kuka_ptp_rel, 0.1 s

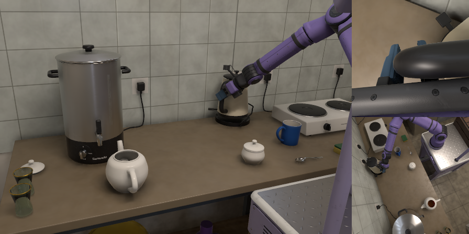R joints 26 52 42 99 -112 -1 71, 979 47 167, 58 46 -67, 57 -82 -7, 23. Camera -310 763 611, 87 -33 -36, -35 -94 2

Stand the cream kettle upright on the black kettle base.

PTP_REL {A1 0.16, A2 0.30, A3 0.30, A4 -0.03, A5 -0.12, A6 0.27, A7 -0.15}
GRIP(0.3)
